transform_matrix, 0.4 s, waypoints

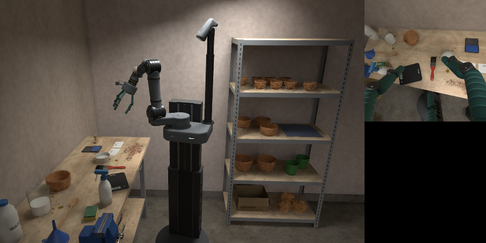R 64 -450 462, 33 -41 -85, -49 -84 22, 106. Base. Camera 1707 477 1006, -91 -25 -33, -27 96 0
matrix: 0.805 -0.493 0.330 0.064 -0.347 -0.842 -0.412 -0.450 0.481 0.217 -0.849 0.462; gripper: 0.106
base: 0.000 0.000 0.000

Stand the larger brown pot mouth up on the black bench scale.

matrix: 0.802 -0.468 0.372 0.149 -0.317 -0.861 -0.399 -0.499 0.507 0.202 -0.838 0.382; gripper: 0.096
